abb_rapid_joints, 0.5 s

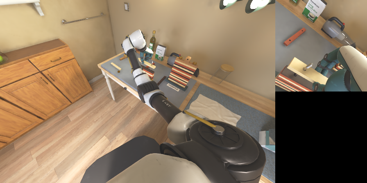R joints 59 9 63 -28 -101 55, 615 -402 256, -1 1 -100, 32 -95 -2, 17, tips 15 30 124, 23 62 125, 6 62 125, -10 43 56, -22 41 51. Torso joints 340. Base. Head -29 49. Camera 81 -41 666, 55 -31 -78, -48 -88 2
MoveAbsJ [58.6,8.9,62.7,-27.9,-100.9,54.5], vmax, fine, tool0;
g_MoveTo 16.6;
Set_thumb [14.7,30.5,124.1];
Set_index [23.3,61.8,125.1];
Set_middle [6.4,62.4,124.9];
Set_ring [-10.0,43.0,55.7];
Set_little [-21.6,41.4,50.8];
Set_torso [340.5];
Set_base [0.0,0.0,0.0];
Set_head [-28.5,48.7];

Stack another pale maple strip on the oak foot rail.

MoveAbsJ [54.7,8.0,63.2,-29.8,-97.3,56.6], vmax, fine, tool0;
g_MoveTo 2.0;
Set_thumb [16.7,50.4,117.2];
Set_index [22.5,50.5,121.3];
Set_middle [5.9,54.3,121.0];
Set_ring [-10.1,43.3,55.5];
Set_little [-21.2,41.3,50.7];
Set_base [0.0,-0.1,0.0];
